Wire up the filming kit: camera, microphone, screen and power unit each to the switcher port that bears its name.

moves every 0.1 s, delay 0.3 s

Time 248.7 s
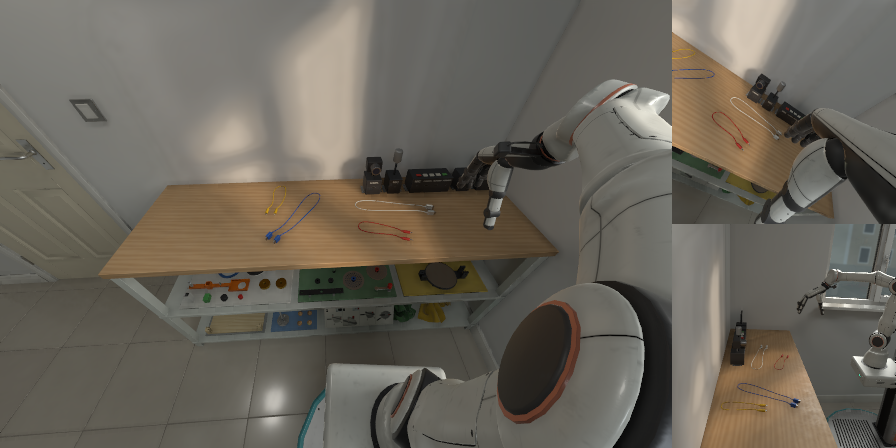C546 R591598365499600500505500600136t521485675i530648677m506649678r482650673l460647646e533534249

hold
Ri499500500m500497500
Ri497500500m500473498r500485502l500497502
Ri494500500m501438479r501441491l502469509
Ri493500499m502424446r502417458l509424494
Rm503446440r503431425l510414454
Rm502478458r502469435l506447436
Rl501487452
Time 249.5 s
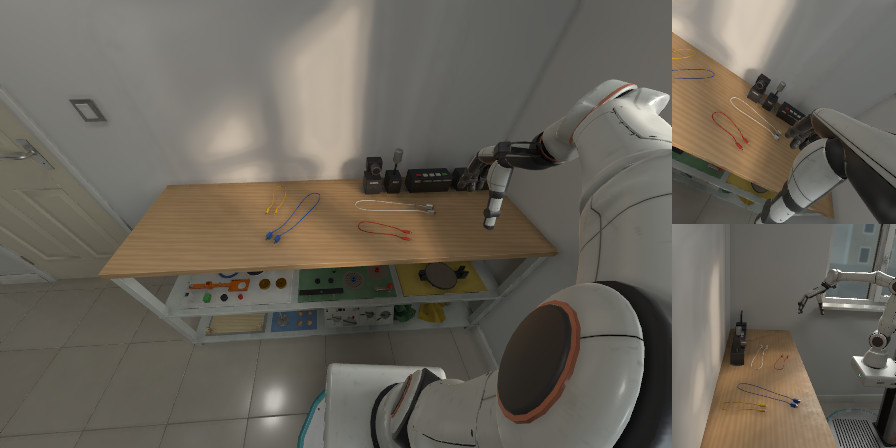C546 R591598365500600500505500600126t521485675i527648677m506616673r482625674l461637651e533534249

R500500500m500498491r501500492l499502479
Ri500501500m500500493r501500497l501501492
R500499500t500506501i500496500m500500495
R500498499t500511501i500490500
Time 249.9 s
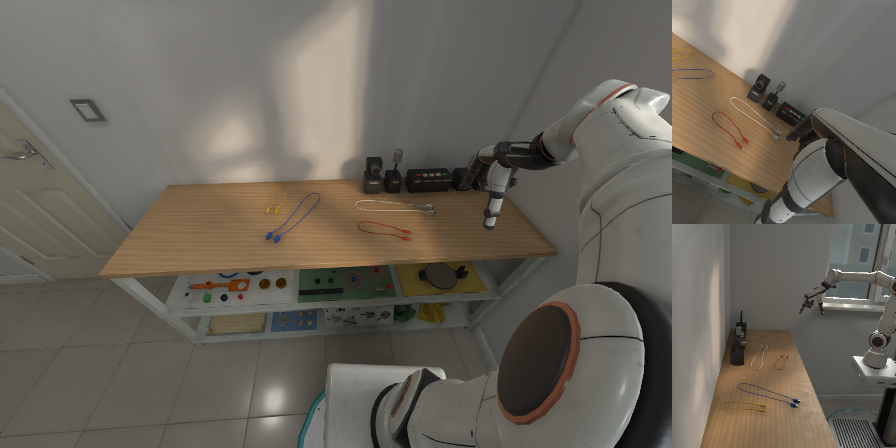C546 R591598365500600500505500600097t521484675i522643678m509562612r485557597l469554593e533534249

R500498499t500513501i500488500
Rt500513500i500489500
Rt500512500i500488500
Rt500512500i500488500
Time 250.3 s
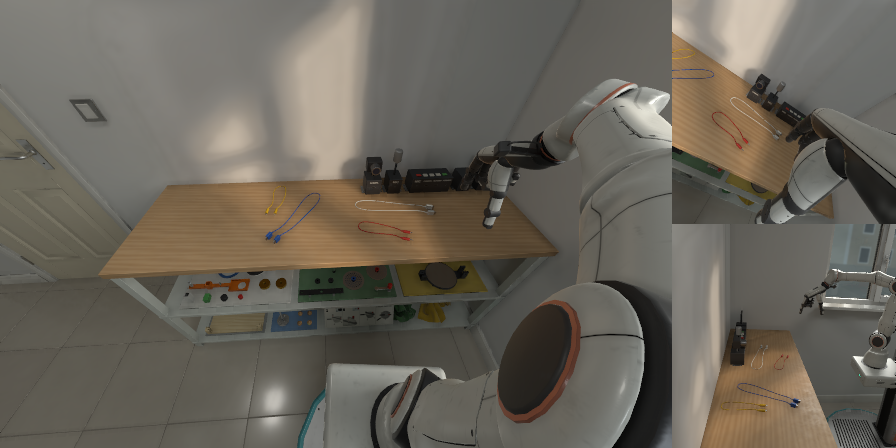C546 R591597365500600500505500600087t522491676i522638678m509562605r486557594l470555585e533534249

Rt500513500i500489500
Rt499512500i499488494
Rt500510499i499488488
Rt500509494i501488481
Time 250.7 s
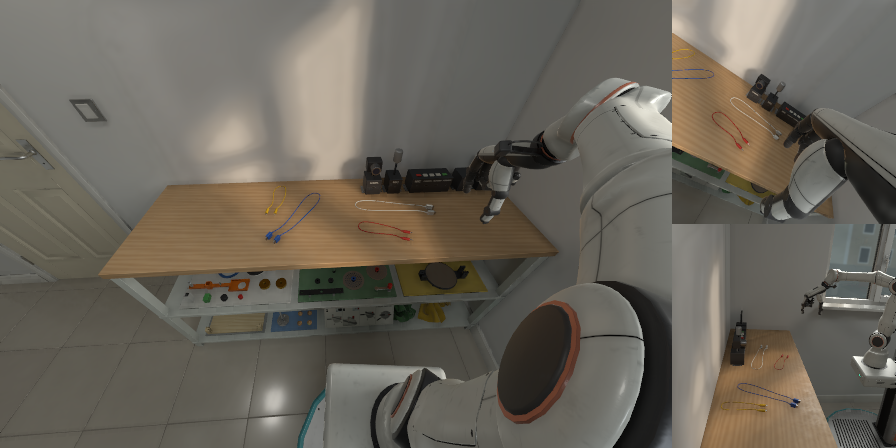C546 R591597365500600500505500600063t522507677i522621678m509562605r486557594l470555585e533534249

Rt501510486i503490485
Rt501508483i502490491 B501499500
Rt500503491i502490497 B508496502
Rt501506491i501494499 B520490505
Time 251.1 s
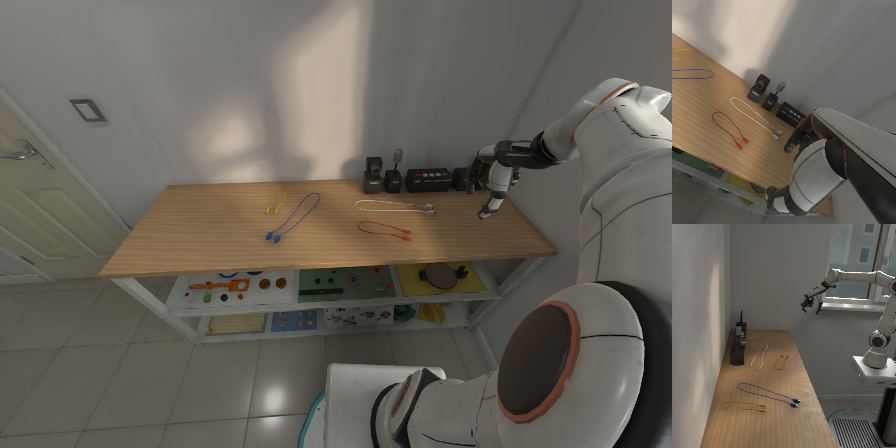C546 R591597365500600500505500600040t522521675i522604665m509562605r486557594l470555585e533534249

Rt502510495i501496500 B533483509
Rt502511495i500498500 B543477511
Rt501508498 B549474512
Rt500504500 B553473513
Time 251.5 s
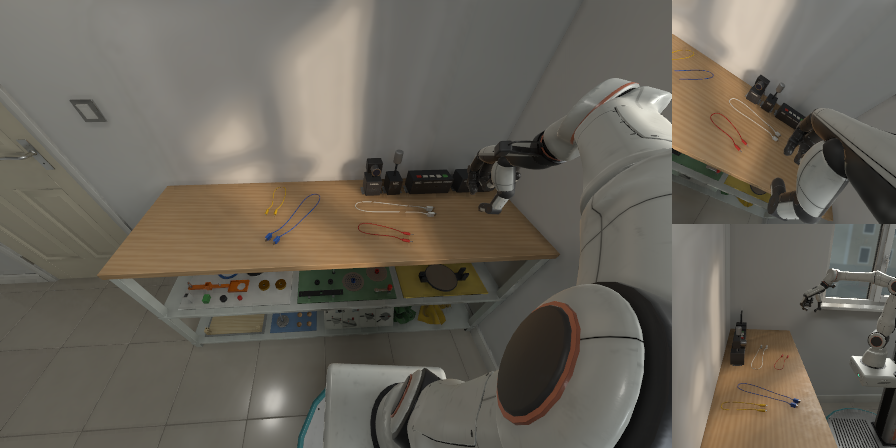C545 R591597365500600500505500600025t523530659i525592656m509562605r486557594l470555585e533534250

B554472514
Rt500498500 B550474513
Rt500500499i500496499m500500499r500501499l500501498 B544477512
Rt500501500i500499500m500500501r500501500l500500499 B535482510
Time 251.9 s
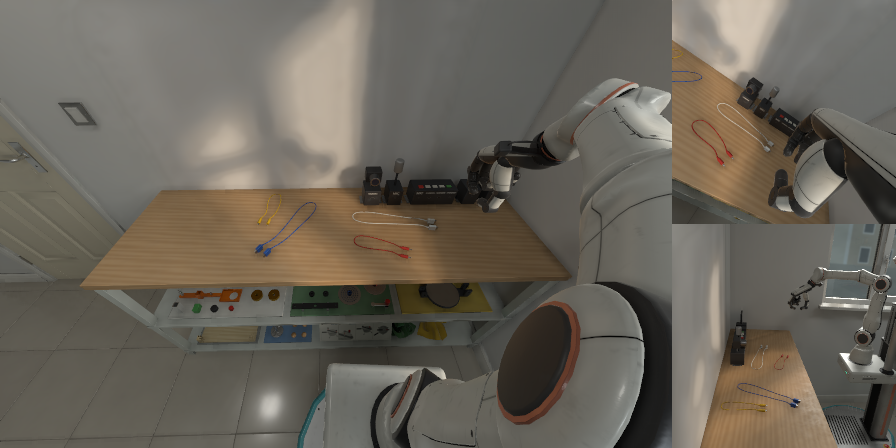C546 R591597365500600500505500600013t524541654i525591656m509562605r486557594l470555585e533534250

Rt500503499i500497499m500500499r500500499l500500499 B525487507
Rt500501500i500501500m500501501r500500501l500500501 B512494503
hold
hold
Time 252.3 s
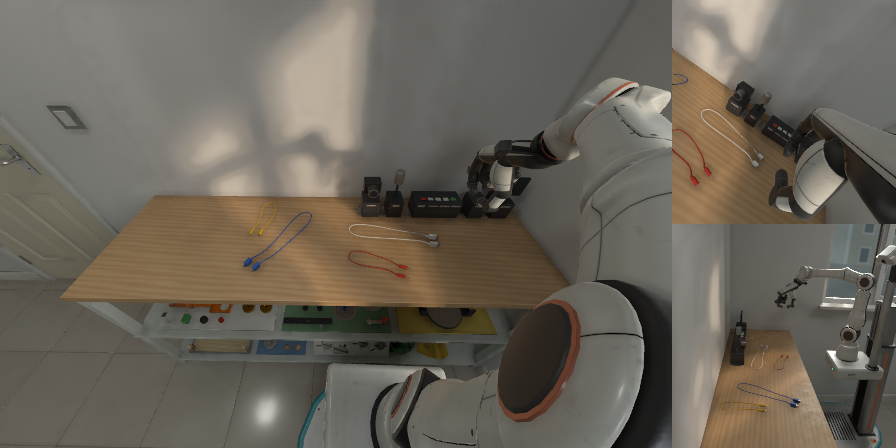C546 R591597365499600499505501600012t524542654i525589656m509561605r486557593l470556584e532534249

hold
hold
hold
hold
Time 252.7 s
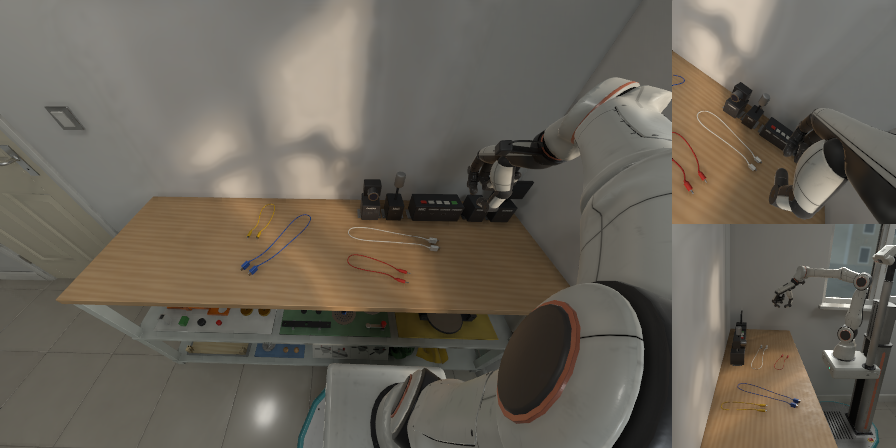C546 R591597365500600500505500600012t524543654i525591656m509562605r486557594l469556585e533534250

R500500499
R500505500e500506500
R500513500e500514500
R500521500e500520500
R500525499e500521500
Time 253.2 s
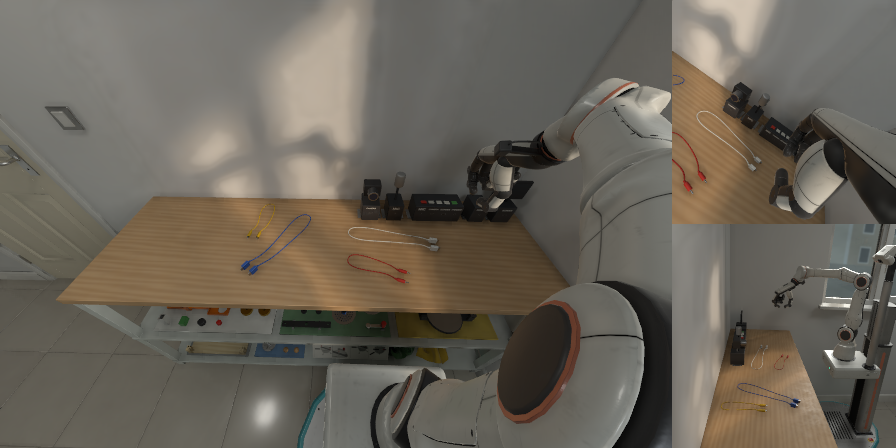C546 R591597365499600500505500600012t524543654i525591656m509562605r486557594l469556585e533534249

R500526499e500521500
R500521500e500520500
R500519500e500520500
R500518500e500520500
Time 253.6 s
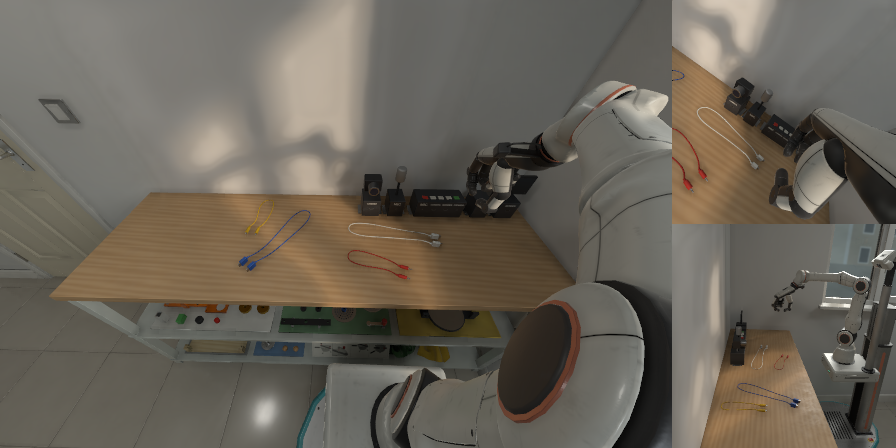C546 R591598365499600499505501600012t524543654i525591656m509562605r486557594l469556585e533534250

R500519499e500520500
R500517499e500521500
R500512500e500519500
R500504500
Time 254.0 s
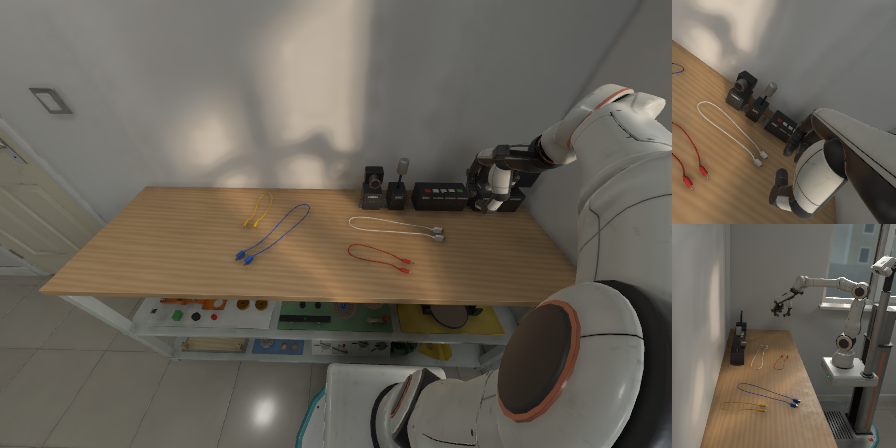C546 R591599365500600500505500600012t524543654i525591656m509562605r486557594l469556585e533534250

hold
hold
hold
hold
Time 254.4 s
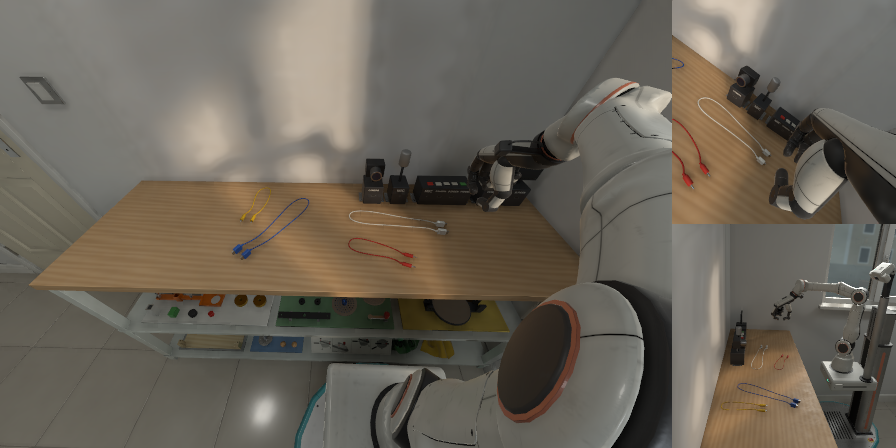C546 R591597365499600500505500600012t524543654i525591656m509562605r486557594l469556585e533534249

R500504502500507501500
R500509505500515503500
R500512507500519503500
R500512507501521503500
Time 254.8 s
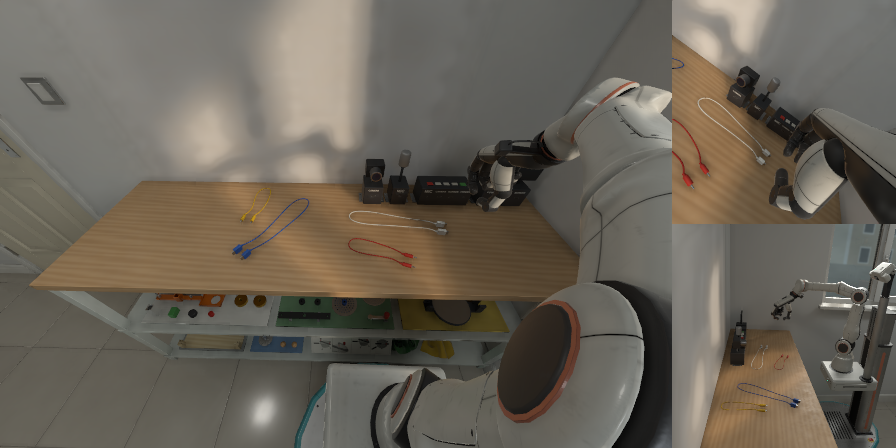C546 R591597365499600500505500600012t524543654i525591656m509562605r486557594l469556585e533534250

R500512507501521503500
R500512506501521503500
R500512506502521503500
R500511506502520503500
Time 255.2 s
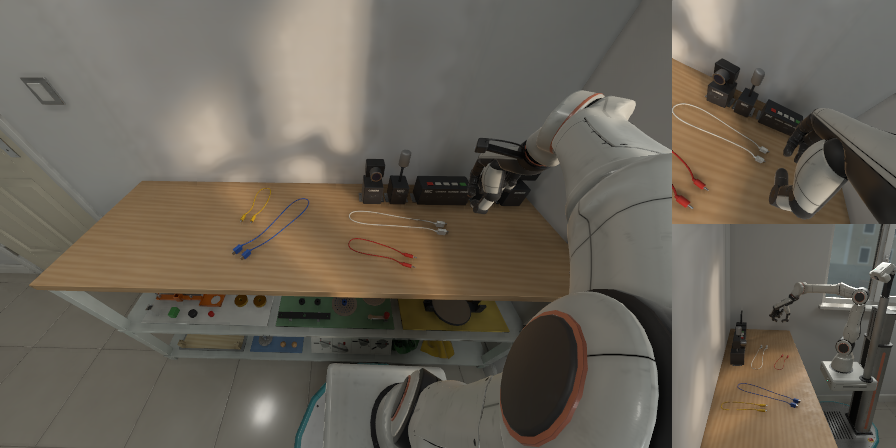C546 R591602368494600500531501595012t524543654i525591656m509562605r486557594l469556585e532534248

R500511506502519502500
R500512506502519502500
R499512506502519502500
R500511506502519502500
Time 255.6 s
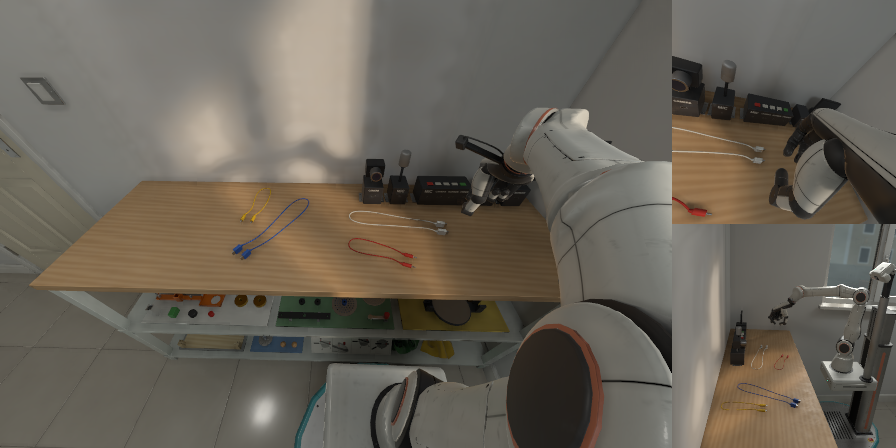C546 R591607371489599505559502581012t524543654i525591656m509562605r486557594l469556585e533534248

R499512506502520502500
R499513506502521502500
R499513507503522502500
R499513507503523502500
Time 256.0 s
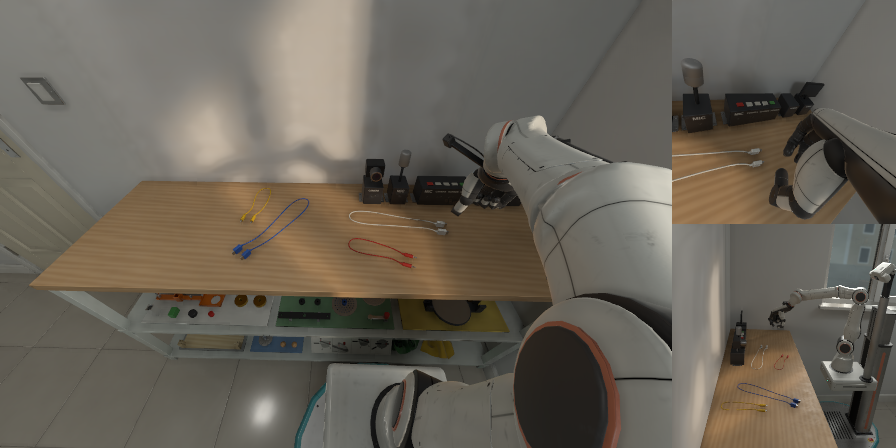C546 R591612374488599512579503561012t524543654i525591656m509562605r486557594l469556585e535534249

R499515507503524501500
R499516508504525501500
R498517508504526501500
R498517509504528501500
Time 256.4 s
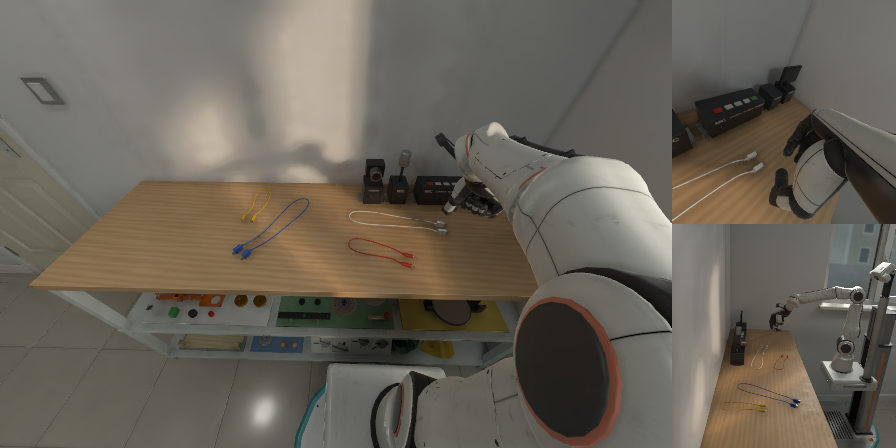C546 R591618378490598520595504531012t524543654i525591656m509562605r486557594l469556585e537534253

R498517509504528500500
R497518509505529500500
R497518510505529499500
R498518510504528499500
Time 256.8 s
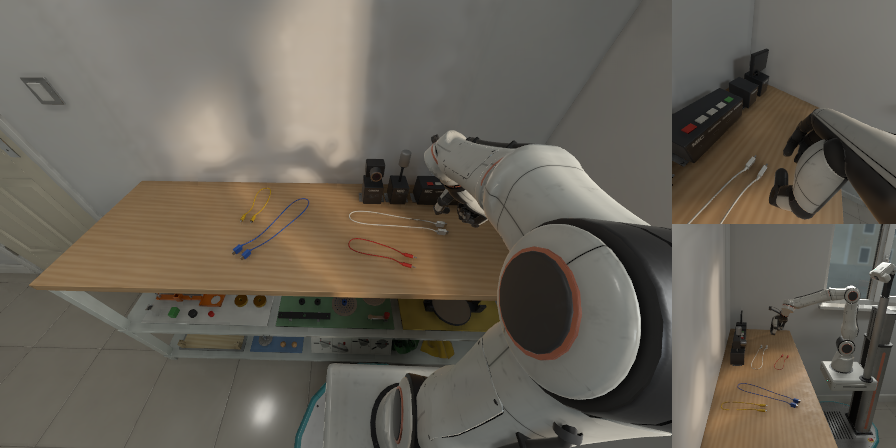C546 R591625382498596529600504492012t524543654i525591656m509562605r486557594l469556585e540534264

R497518510504528499500
R497518511504528498500
R497518511504529497500
R498518510503528497500
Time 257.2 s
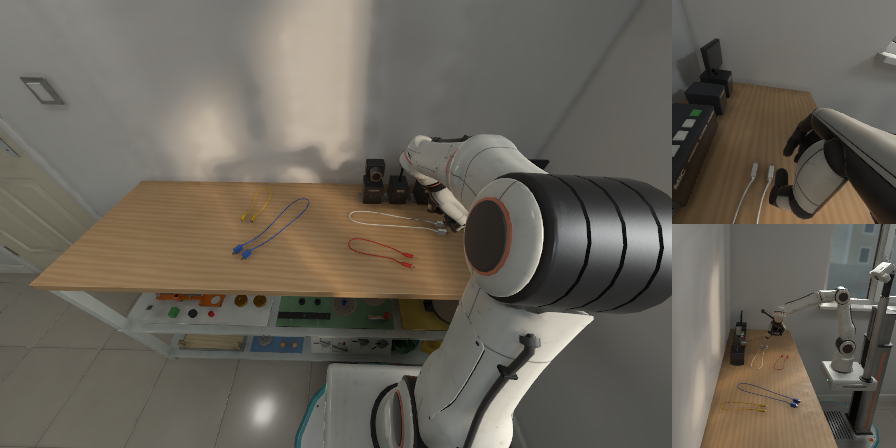C546 R590632386513593534587505451012t524543654i525591656m509562605r486557594l469556585e541537280

R498517508503525497500
R498516507502522498500
R499516504502516498500
R500515502501510499500
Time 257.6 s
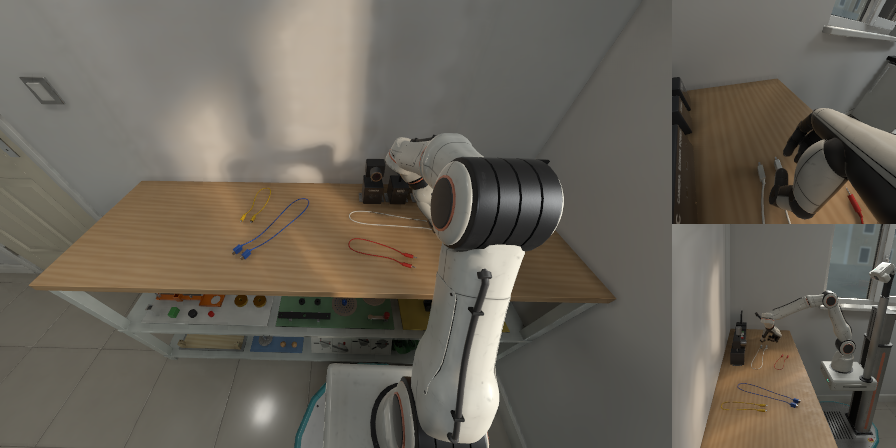C546 R590640391532590529559506419012t524543654i525591656m509562605r486557594l469556585e541545300

R500509500501505500500
R501503499
hold
hold
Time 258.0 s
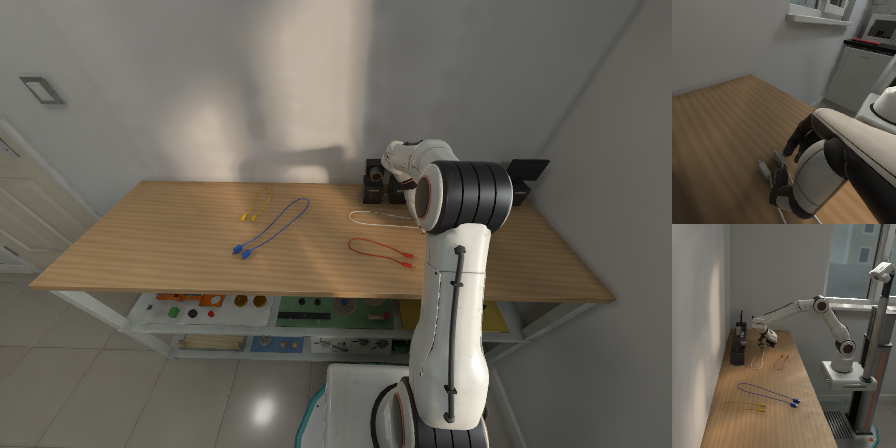C546 R590647393542588522536506407012t524543654i525591656m509562605r486557594l469556585e542553311

hold
hold
hold
R500499499
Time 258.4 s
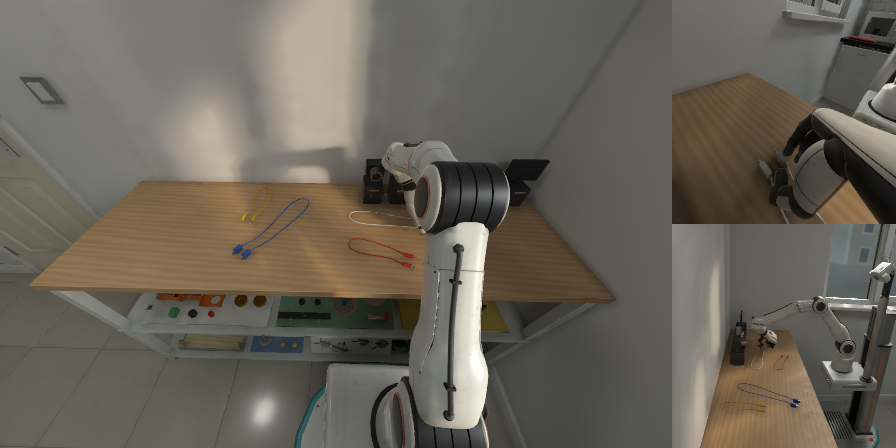C546 R590648392542588522535507406012t524543654i525591656m509562605r486557594l469556585e542553312

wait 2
R511502490503505501500
R521505483505509501500
R517508486504506501500
R505509493
R499505497
R499502497
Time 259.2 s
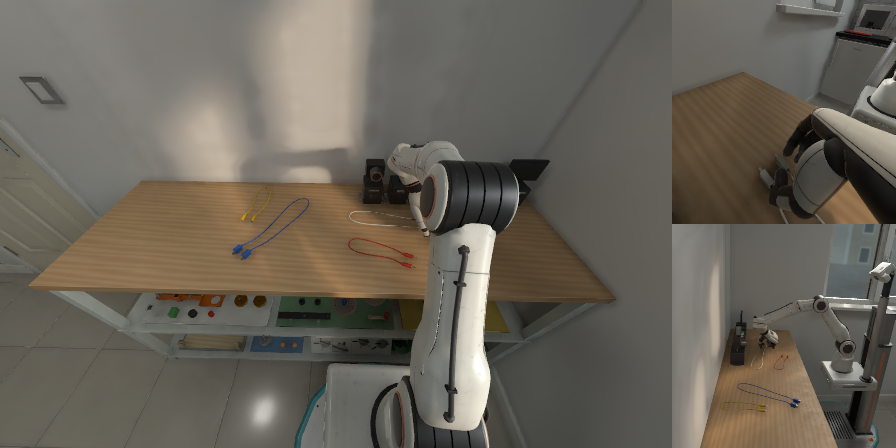C546 R594649389543588523528511405012t524543654i525591656m509562605r486557594l469556585e544552310

R499499496
R499498493
R498496490
R498496487
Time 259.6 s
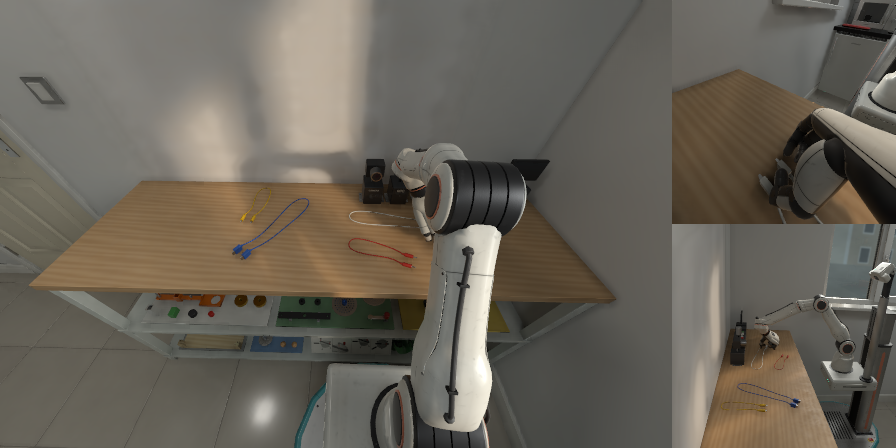C546 R596652387543588523527512404012t524543654i525591656m509562605r486557594l469556585e544552309

R498497486
R497498485
R497502487498501500500
R498505489496501499500
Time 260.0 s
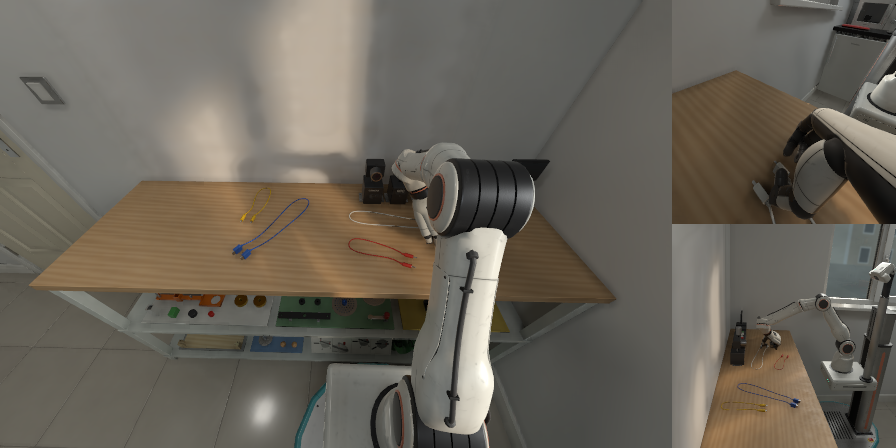C546 R595651383542587523527512405012t524543654i525591656m509562605r486557594l469556585e544549306

R499507492494500498500
R499504494494500498500
R498502490
R497501483
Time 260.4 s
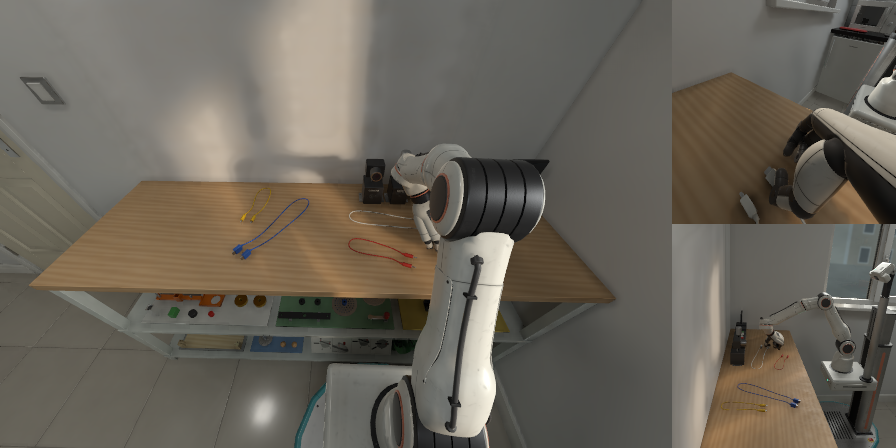C546 R594652378543588521527510404012t524543654i525591656m509562605r486557594l469556585e543548304

R496501479499500500500t500500501
R496499480
R496499480
R497498481
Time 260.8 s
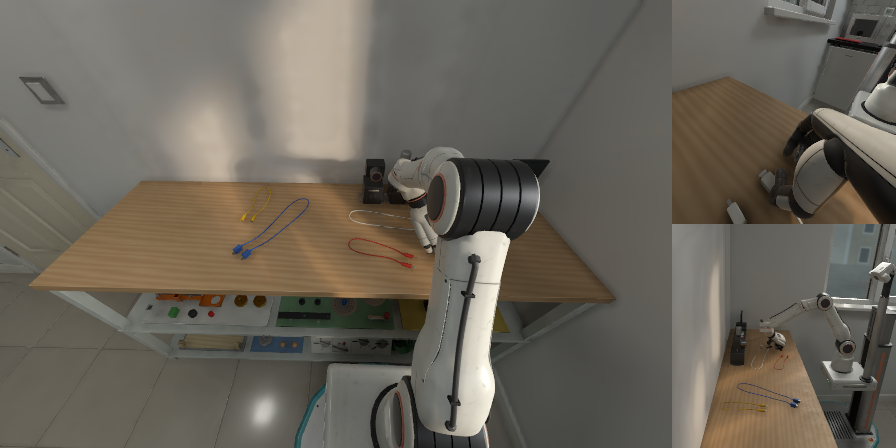C546 R593653373545588516527504404012t524543654i525591656m509562605r486557594l469556585e543548304

R498494488501501501500
R498490497502501501500
R495490508
R492493516
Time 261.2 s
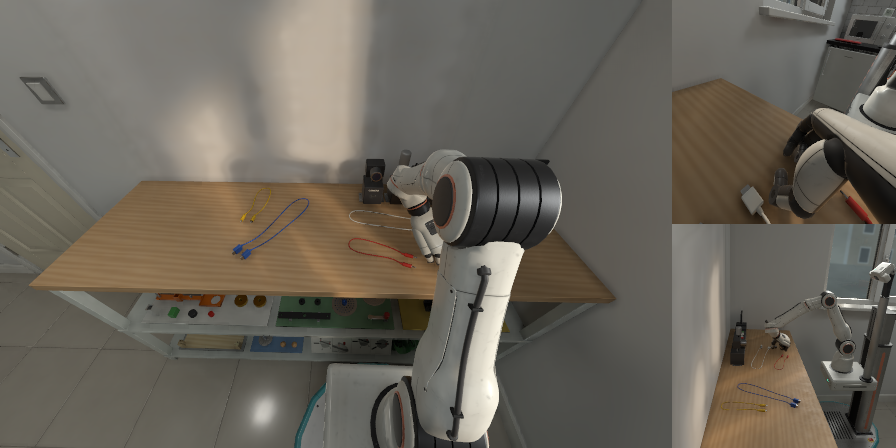C546 R591653365545588516527504404012t525543655i525591656m509562605r486557594l469556585e542544298

R493496513
R497499505
hold
hold
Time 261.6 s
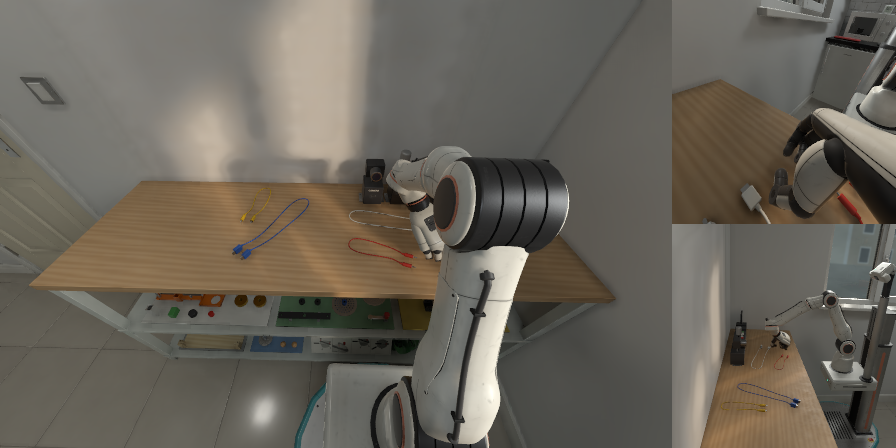C546 R589649368544588517527506404012t525543655i525591656m509562605r486557594l469556585e541544297

hold
R504499514500499500500
R508499528499498499500
R511499534499497499500
R510499533499497499500
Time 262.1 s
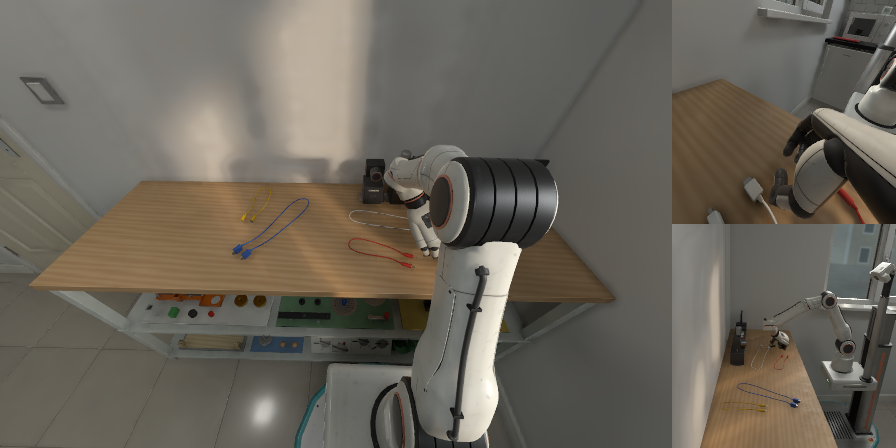C546 R588649369544588517527505404012t525543655i525591656m509562605r486557594l469556585e541544299

R510499533500497499500
R510499533500497499500
R510498533500497499500
R509500530500497499500
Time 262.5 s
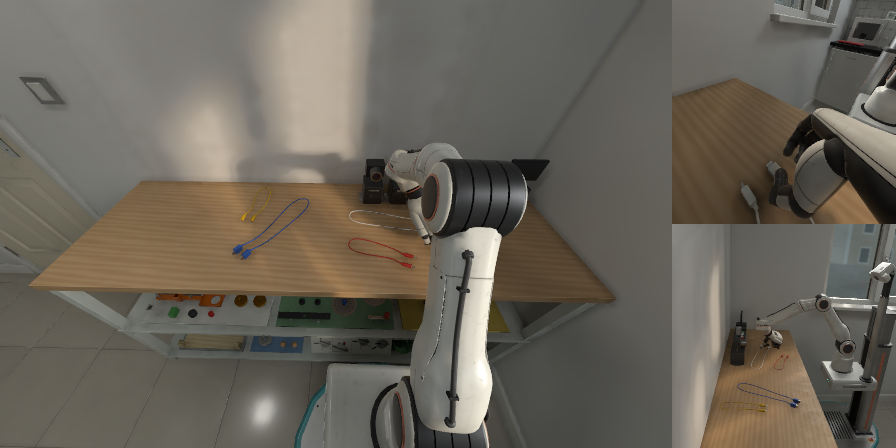C546 R592649383544588516530503405012t525543655i525591656m509562605r486557594l469556585e542551309

R506505519
R503510506
R501511500
R500510499
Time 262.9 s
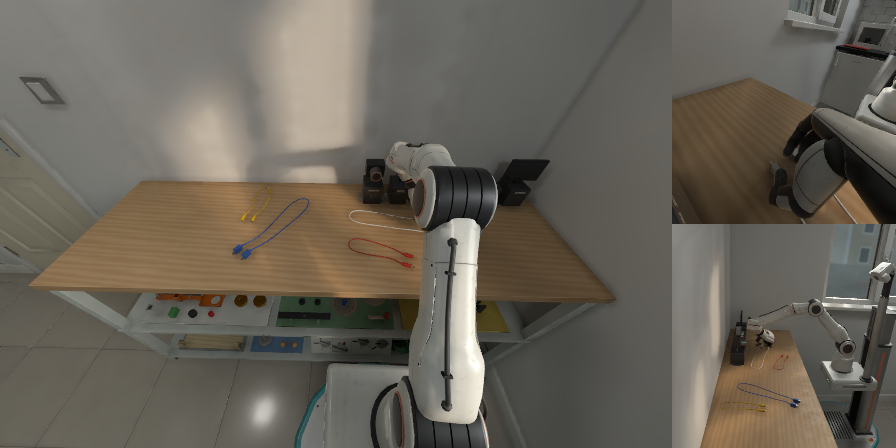C546 R596649397544588516533501405012t525543655i525591656m509562605r486557594l469556585e544560319

R500507499
R500504499
hold
hold
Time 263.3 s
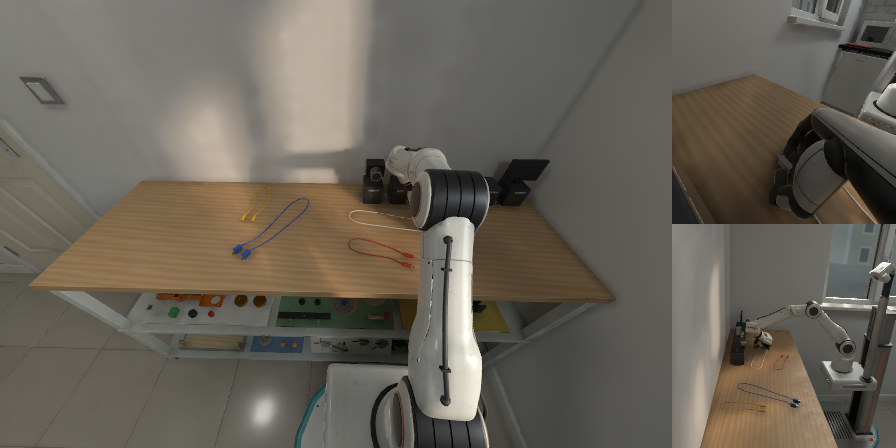C546 R597654399545588517533501406012t525543655i525591656m509562605r486557594l469556585e544562321

hold
Rt500505500i500496501
hold
Ri501495500
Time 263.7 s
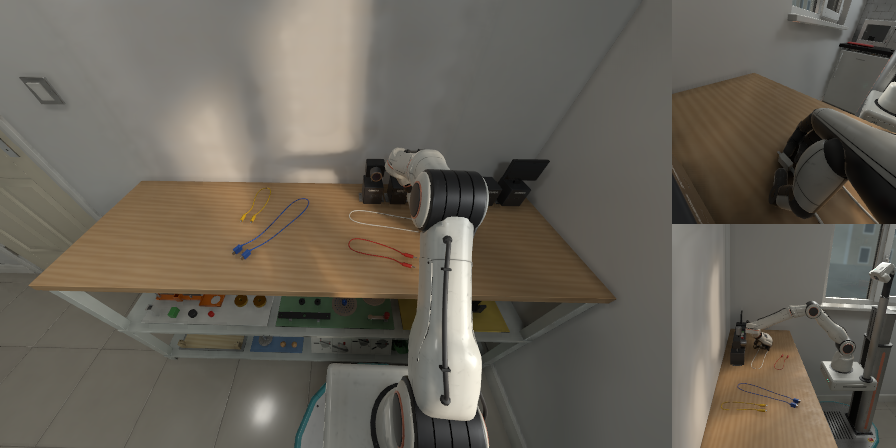C546 R597655399545588517534502406012t525543655i525591656m509562605r486557594l469556585e544563321

Rt500503500i501494500
Ri501494500
Rt500502500i500494500
Rt499503499i500494499
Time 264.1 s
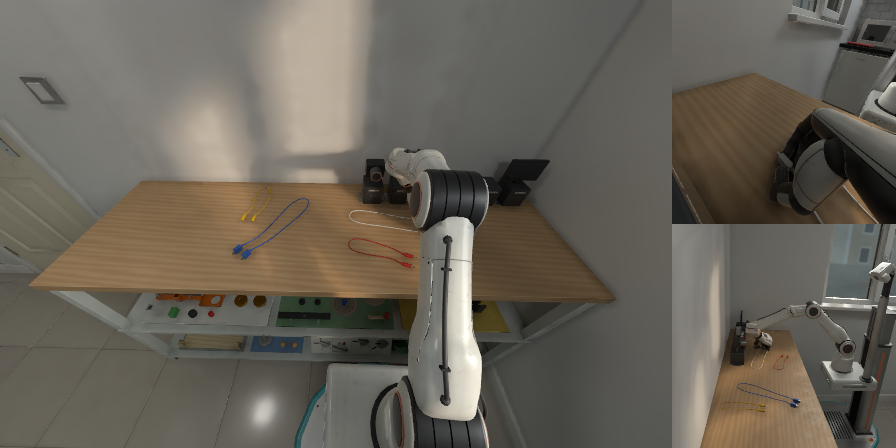C546 R597655399545588517534502406006t525547655i525587657m509562605r486557594l469556585e544563321

Rt500501499i500497498
Rt500505497i501494496m500500497r499500497l501500497
Rt502509496i502490495m500499495r500500496l501501496
R500498499t502510496r500500496
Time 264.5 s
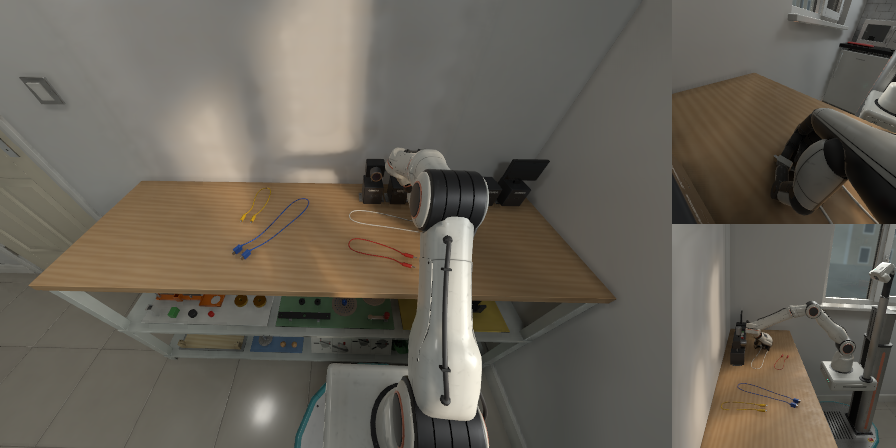C546 R597655399545588517534502406001t524549655i526581658m509562605r486557594l469556585e544563321

R500497499t501509497m500500495r500500496l501501496
R503497499500495500500i501491496m500500495r500500496
R508498499500488500500t501509496r500500496l501501497
R511498499500484500500m500500496r500501496l500501497
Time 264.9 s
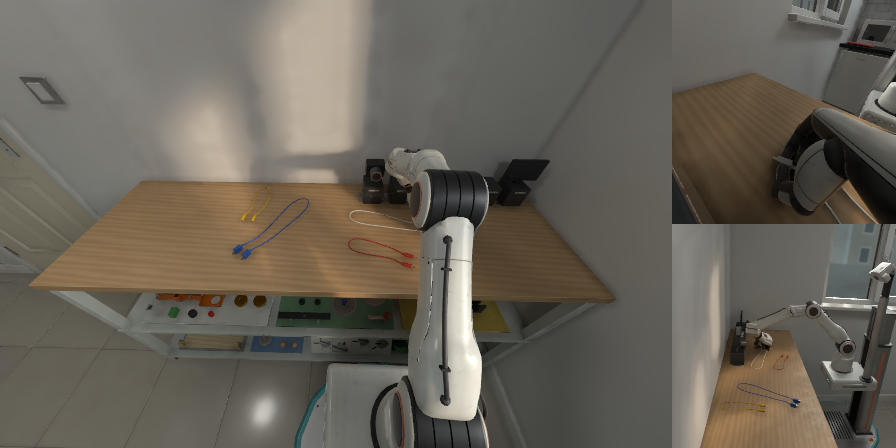C546 R597655399545588517534502406000t524550654i526579656m509561601r486557590l470556581e544563321

R512498500500482501500i502491495m500500496r500501496l500501497
R513499500500481501500
R513499499500481500500m500501496r499501496l500501497
R509500499500486500500
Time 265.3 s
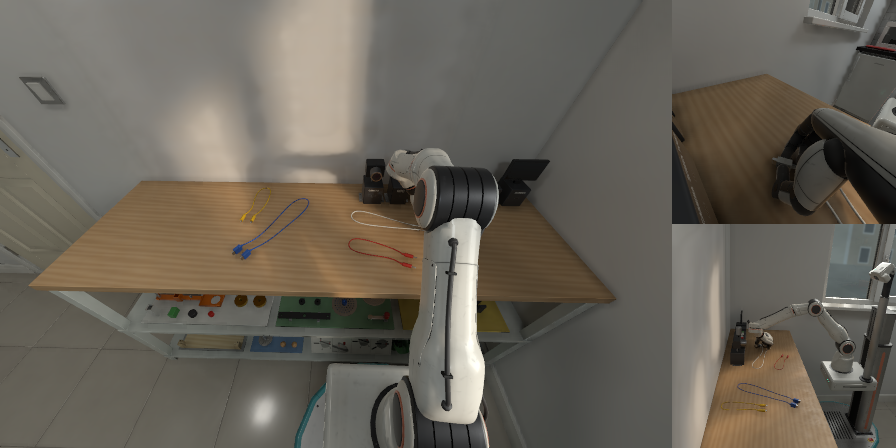C546 R600654399542588524547501412000t524551654i526578657m509562596r486557585l470558577e544558317

R504500499
Rm500501498r500502499l500500499
hold
R500499499
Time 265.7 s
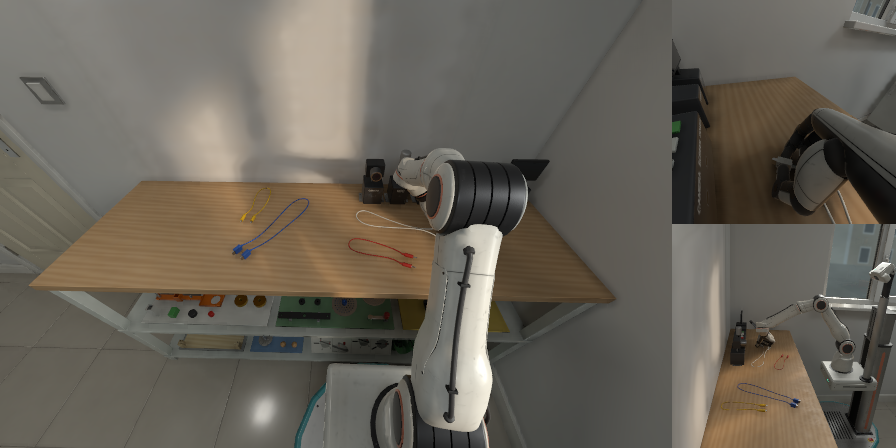C546 R604654400533588533568502427000t524551654i526578657m509563590r486559581l469559573e545552309

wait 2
Rt501505498i501495498
Rt500501500i500499500
Rt500499500i500501500
R500499499500499500500t500498500i500502500
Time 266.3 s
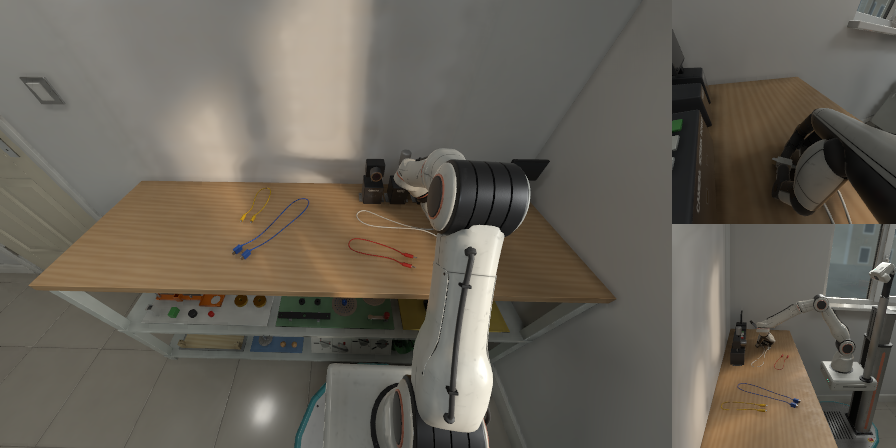C546 R604655400533588533569501427000t524551654i526579657m509564589r486560580l469559573e545552309

Rt500498499i500502499
Rt500497499i499503499
Rt500492500i498510499m500499506r500499502l500499502
Rt501494501i499509500m500499508r500497509l501497508
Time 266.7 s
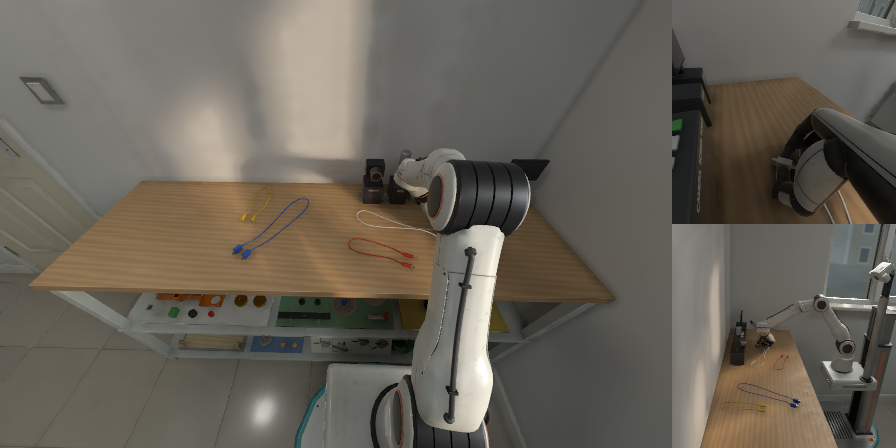C546 R604655400533588533569501428001t524549654i526580657m509564589r486560580l469559573e545551309

Rt501497501m500501510l500499506
Rm500500509r500499504l501499503
Rt500501500m500499507r500500503l501500502
Rm500499505r500500503l501500502
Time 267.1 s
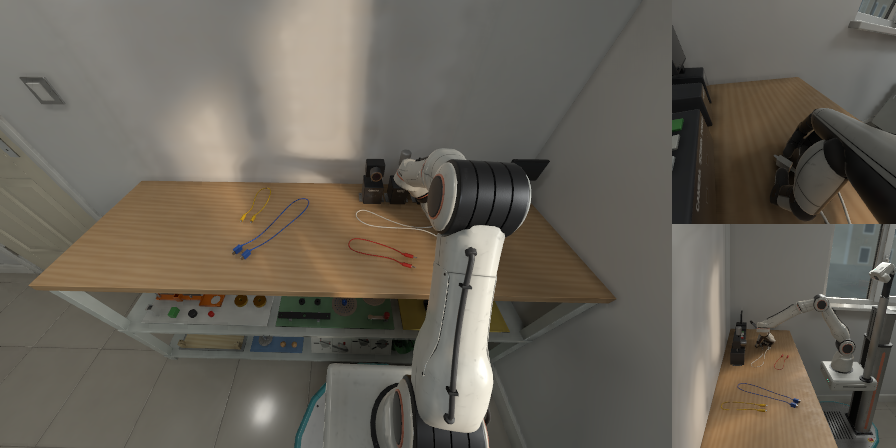C546 R604655400533588533569501428012t524542654i525589656m509562594r486558583l469557576e545551309

Rr500501504l500500502
R500497500r500500503l500500502
R500493500m500500501r500500503l500500502
R500487499
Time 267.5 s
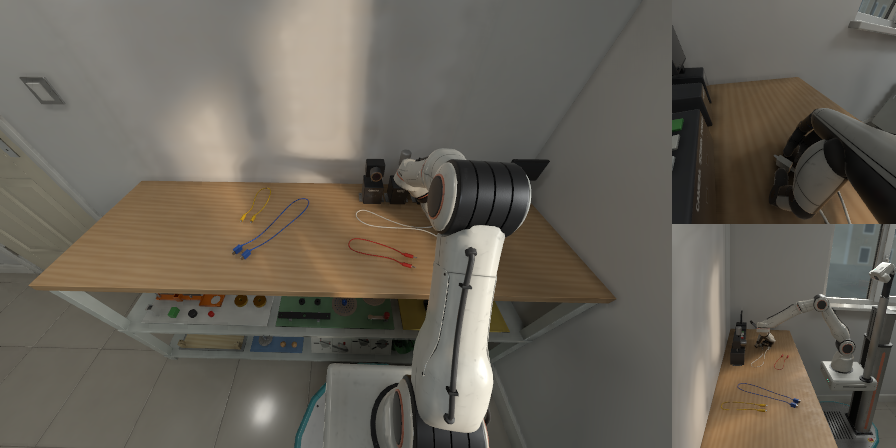C546 R604655400533588533569501428012t524543655i525591656m509562604r486557590l469557581e545551309

R496485496l501499502
R489489492499500499500
R487494491
R493498494
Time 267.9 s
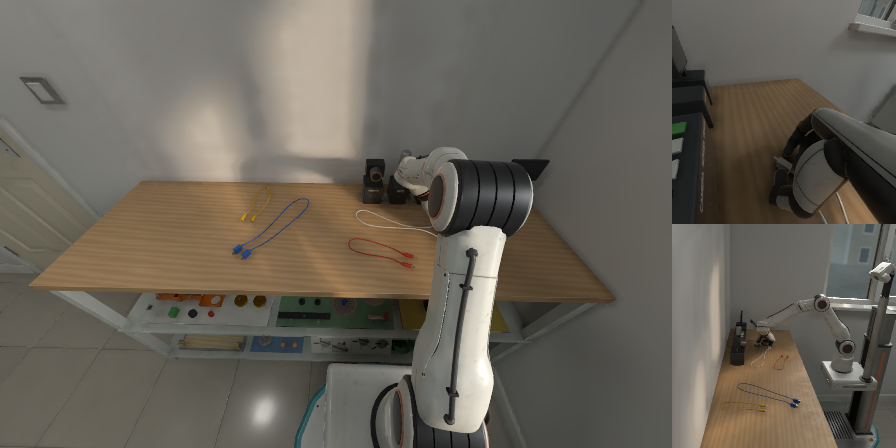C546 R604652400533588533570501428012t524543655i525591656m509562605r486557594l469557583e545551308

R498499498
hold
hold
hold
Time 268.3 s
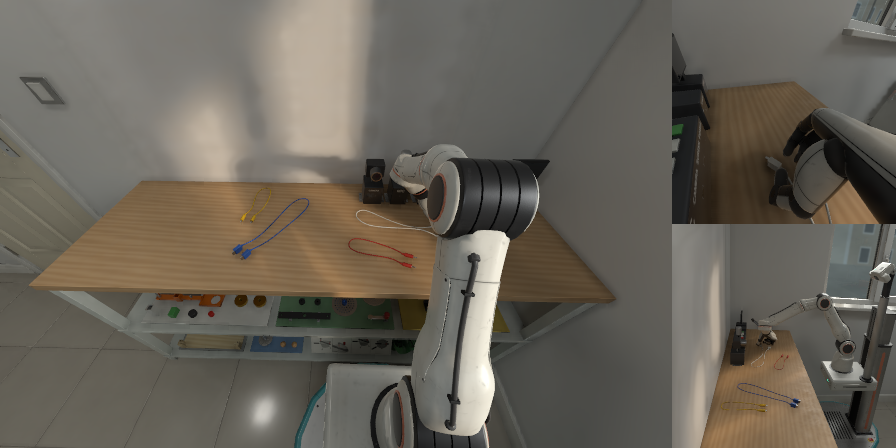C546 R600649397534588533570500428012t524543655i525591656m509562605r486557594l470556584e543548305

R503499501499506499500
R505500503499511498500
R506502505498513498500
R507502505498511499500
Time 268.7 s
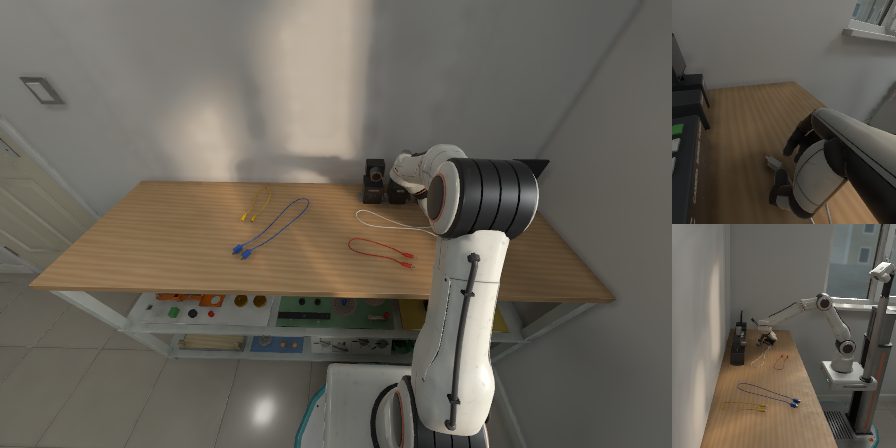C546 R600649397534588532569500427012t524543655i525591656m509562605r486557594l470556584e543549305

R504505504499507499500
R500508503
R496505505
R494499508
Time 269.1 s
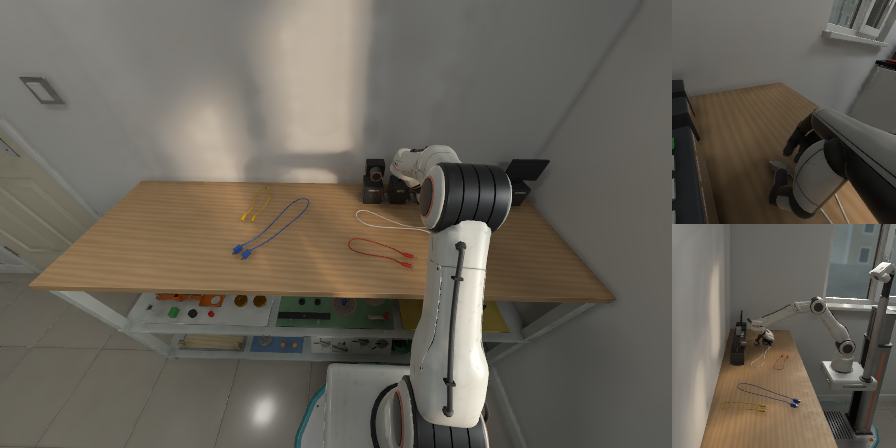C546 R603650399541588523555496417012t524543655i525591656m509562605r486557594l470556584e545555314

R493496510
R494497511
R494497512i499500500
R494498511501500501500
